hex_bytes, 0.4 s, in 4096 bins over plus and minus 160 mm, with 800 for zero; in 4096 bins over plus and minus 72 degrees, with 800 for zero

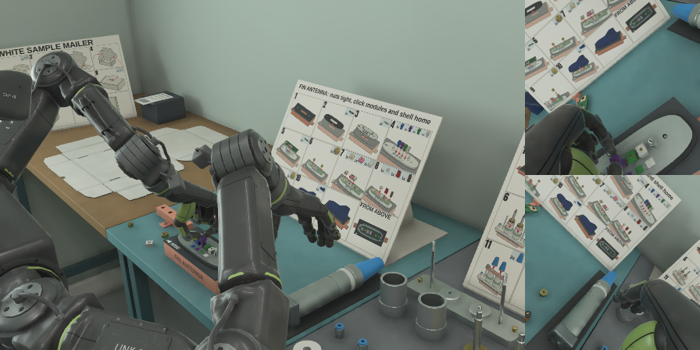R 16 489 824, 0 100 1, 69 -1 73, 96, tips 15 -12 123, 21 106 124, 4 106 125, -13 107 122, -28 104 102. L -152 585 1055, -1 100 -2, -81 -2 -59, 2, tips 18 -33 106, 20 -56 109, 7 -45 63, -10 -42 56, -22 -42 51. Base. Camera 641, -2 40 92, 100 6 0

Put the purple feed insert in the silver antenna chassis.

7FE7FB7FF8008008000008008008008008008008008008008008008008008008008047FE81E800800800FFF800800800800800800800800800800800800800800800800800800
